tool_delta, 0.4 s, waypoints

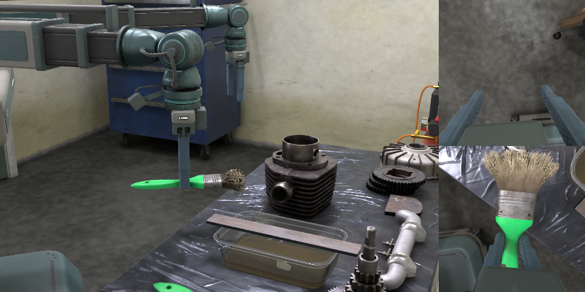R -66 368 947, 0 100 0, 9 0 -100, 20. L 47 368 1672, 0 100 0, 31 0 -95, 80. Camera 455, 0 31 95, 100 1 0

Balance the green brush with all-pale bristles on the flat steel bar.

R568611500500499548480 L500500500500500500500
